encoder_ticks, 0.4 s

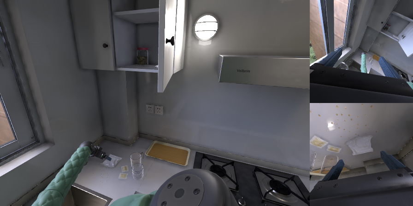R joints 58 -10 80 79 -75 -55 31, 765 -756 120, -1 -60 -80, 100 -3 1, 110. L joints 80 37 -30 111 -84 70 12, 704 86 906, 34 -90 -29, -91 -39 12, 110. Torso joints 888. Camera 102 -86 868, 33 -88 -34, -93 -36 1
2706,1938,2955,2944,1195,1426,2401,110,2957,2465,1704,3311,1097,2840,2181,110,888

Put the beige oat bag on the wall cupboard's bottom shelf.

2698,1939,2952,2936,1195,1435,2399,110,2957,2465,1704,3311,1097,2840,2181,110,888
